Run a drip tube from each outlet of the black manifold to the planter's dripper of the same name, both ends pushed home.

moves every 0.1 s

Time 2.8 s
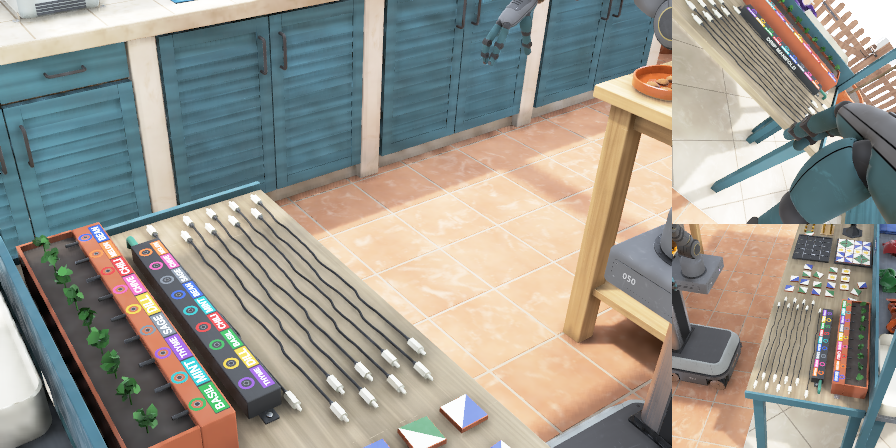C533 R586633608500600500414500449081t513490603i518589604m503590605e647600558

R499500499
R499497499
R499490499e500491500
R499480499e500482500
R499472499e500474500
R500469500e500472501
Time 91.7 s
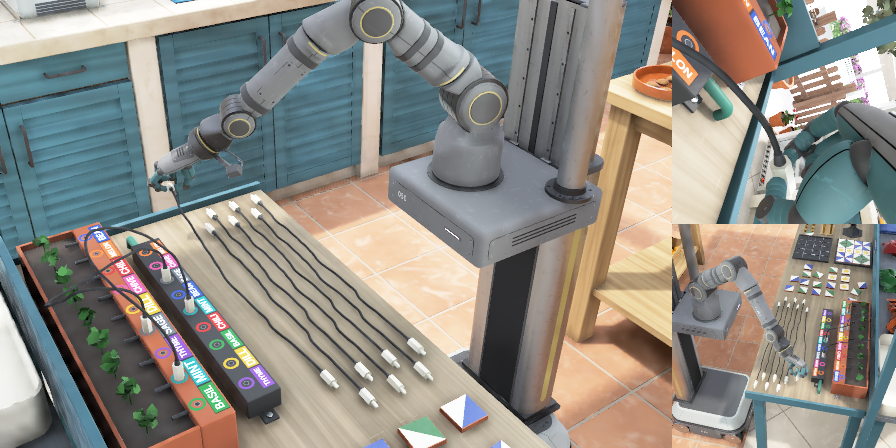C533 R419685568473593526407482469003t514528590i516549591m505537554e516597564

R488465488478510499500t501506497i501494497
R487466488477509498500
R487466488477509499500
R486467487477509499500t501508497i501492496
R484469484478510499500t501507497i501493496
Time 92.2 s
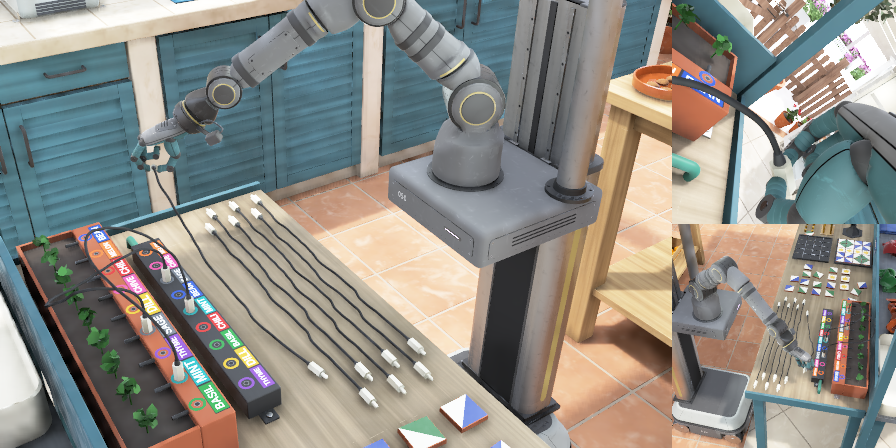C533 R415673563477597502404477486003t515528590i516549591m505537553e518594574

R482474481478510498500t501506498i501494497
R479478478478510498500
R477483477477509498500t500507497i501493497
R476489476477509499500
R475493474477509499500t501509496i502492496
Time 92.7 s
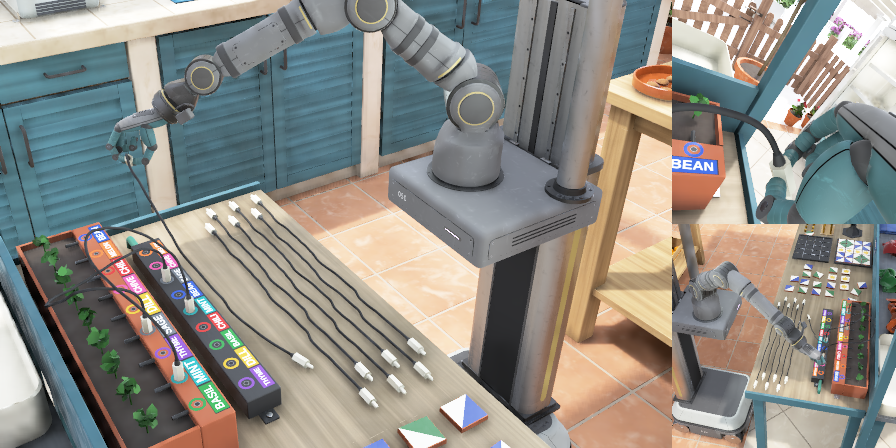C533 R405664552477593472403479509003t514527590i515549591m505537553e515597576

R475497473478510499500t501510495i502490494
R474498472478510499500t502512494i502489493
R474499473478510498500t502513493i502488492
R474501473478510499500t502515492i503486491
R475504473477510499500
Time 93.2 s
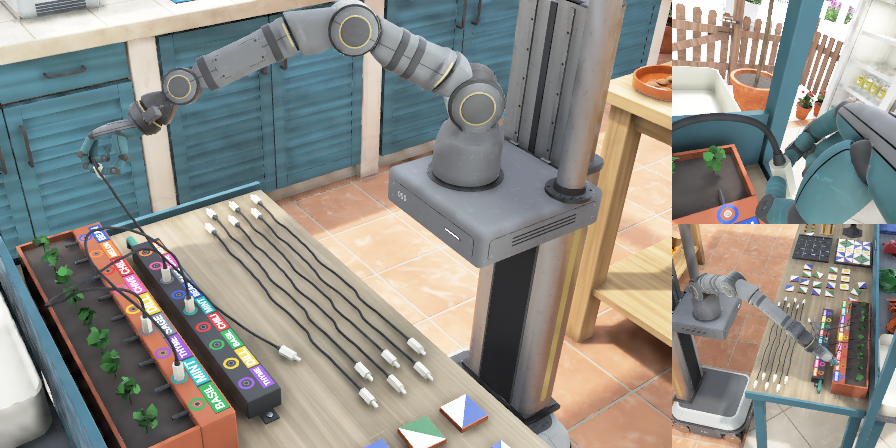C533 R395663541474581448405487527003t515528590i515548591m505537553e508607573

R477511474478509499500t501516492i503485491
R479518477478509499500
R483525483480509499500
R488531488483508499500
R493533493487506499500t502512495i502488493
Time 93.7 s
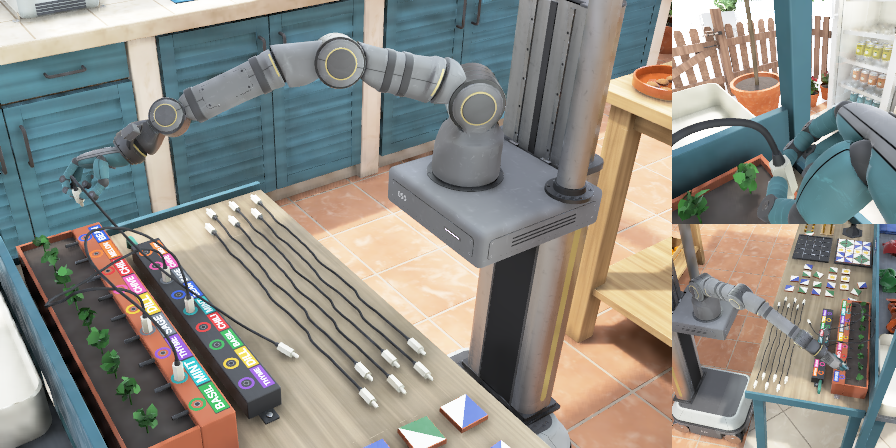C533 R387671532468565431409498541002t514528590i516548592m505537553e502621571

R497533497t501507497i501492495m500501499
R499528499i501492496
R500522500t501507497
R500515500
R500508500500500501500
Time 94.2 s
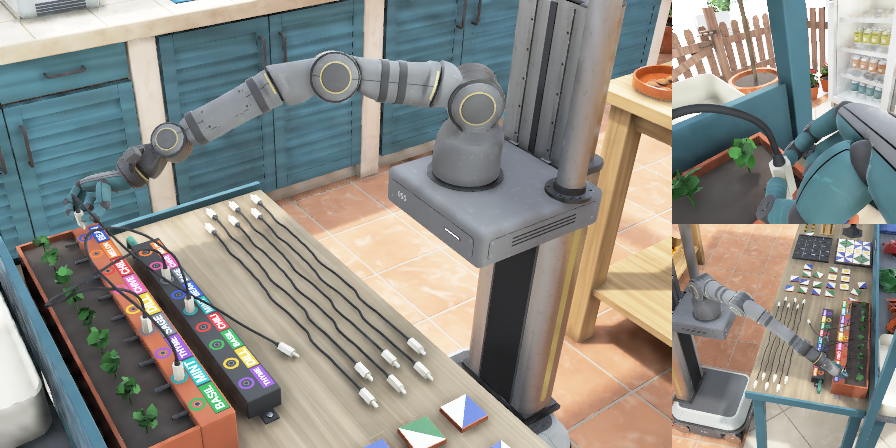C533 R387681531467562429410500543003t514528590i515548592m505538552e500629572

hold
hold
hold
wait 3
R501499500
hold
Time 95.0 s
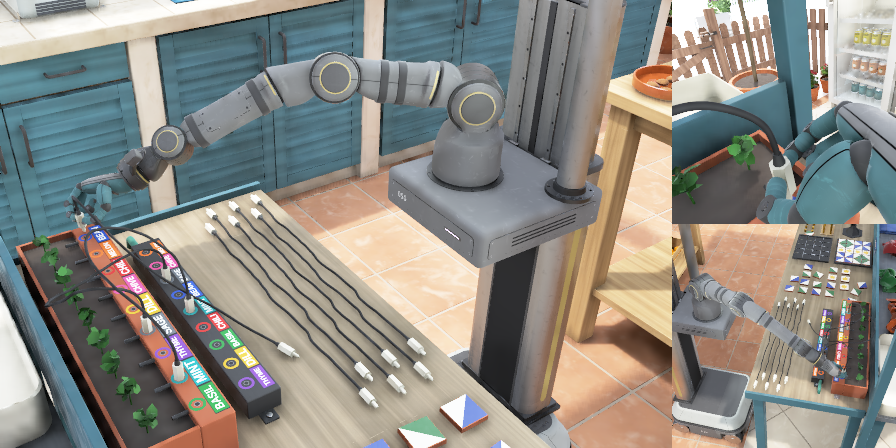C533 R387681531466561429410500543003t514528590i515548592m505538552e499630572

hold
R500499500
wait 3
R501505500497500503500
R501509500494500506500
R501509501494500507500
